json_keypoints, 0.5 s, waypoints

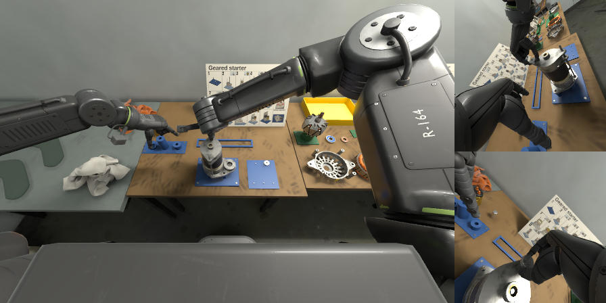R 479 58 207, -1 1 -100, 100 6 -1, 12, tips 13 22 104, 13 55 105, 5 38 53, -8 35 48, -18 34 43. L 447 219 216, 0 0 -100, -57 82 1, 59, tips 13 9 104, 13 -87 104, 5 -37 62, -8 -34 55, -18 -33 50. Base. Head 0 56. Camera 124 2 626, 56 0 -83, 0 -100 0
{"right": {"points": [480.0, 57.6, 326.5, 463.3, 57.5, 206.7, 494.7, 59.3, 206.4], "thumb": [12.7, 22.4, 104.4], "index": [13.3, 55.3, 105.0], "middle": [5.4, 37.6, 52.8], "ring": [-8.1, 34.7, 47.7], "little": [-18.1, 34.1, 43.5]}, "left": {"points": [447.2, 218.3, 335.8, 424.6, 251.2, 216.0, 469.3, 186.6, 215.6], "thumb": [12.8, 9.1, 103.7], "index": [12.8, -87.3, 104.4], "middle": [5.5, -36.9, 62.0], "ring": [-8.5, -34.3, 54.9], "little": [-18.0, -32.7, 49.9]}, "base": [0.0, 0.0, 0.000], "head": [0.000, 0.978]}

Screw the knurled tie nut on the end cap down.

{"right": {"points": [480.0, 57.3, 328.1, 469.8, 60.4, 208.1, 488.7, 54.0, 208.0], "thumb": [14.7, 37.0, 100.4], "index": [15.2, 42.0, 101.2], "middle": [5.5, 37.4, 53.2], "little": [-18.0, 34.9, 42.7]}, "left": {"points": [447.5, 218.1, 335.7, 425.0, 250.8, 215.9, 469.5, 186.5, 215.5], "thumb": [12.8, 9.0, 104.1], "index": [12.8, -87.6, 104.4], "middle": [5.5, -36.1, 61.4], "ring": [-8.5, -34.3, 55.1], "little": [-17.9, -32.7, 49.5]}, "base": [0.1, 0.1, 0.000], "head": [0.001, 0.976]}
